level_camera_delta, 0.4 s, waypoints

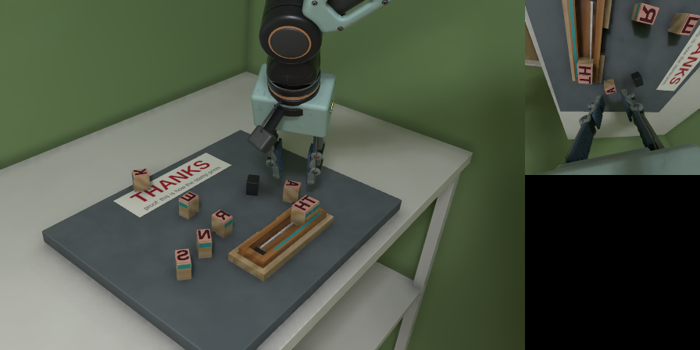R 72 413 673, 11 90 42, -97 0 25, 38. Camera 493, 3 54 84, 100 -6 0

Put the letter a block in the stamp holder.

R500518500500500500500
